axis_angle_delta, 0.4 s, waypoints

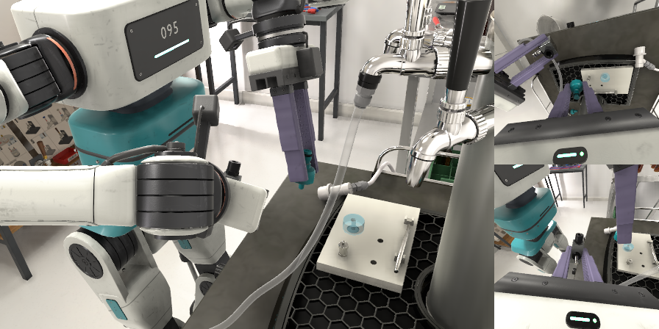R 365 -192 1057, -32 74 -59, 95 23 -23, 26. L 456 -131 1084, 29 -27 -92, 0 96 -28, 31. Base. Camera 652 -597 1417, -44 72 -54, 87 48 -7

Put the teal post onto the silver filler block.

right position: 0.0 0.0 0.1; gripper: 0.0
left position: -7.3 -1.1 5.2; rotation: -0.67 0.43 0.60 14.0; gripper: 2.1
